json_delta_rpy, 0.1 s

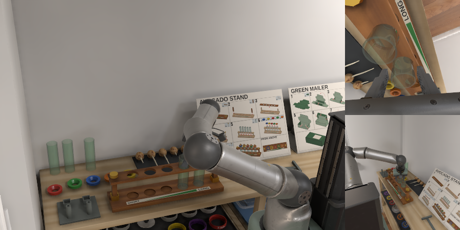R 274 -337 147, 32 -12 -94, 34 94 0, 53. Base. Camera 764 865 985, -30 -84 -45, -95 33 3

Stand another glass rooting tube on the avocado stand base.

{"arm": {"position": {"x": -1.0, "y": 0.6, "z": 1.7}}}
